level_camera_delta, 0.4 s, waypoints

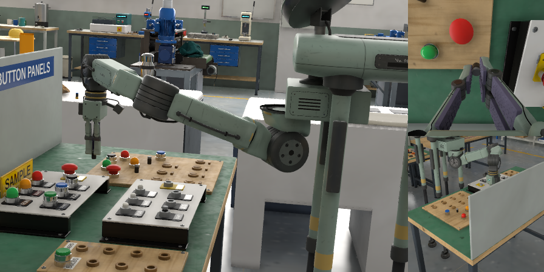R -304 439 1853, -1 100 0, -12 0 -99, 11. Base. Camera 532, 1 20 98, 100 -6 0

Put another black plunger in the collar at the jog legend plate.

R551469428500500499489 B500500500
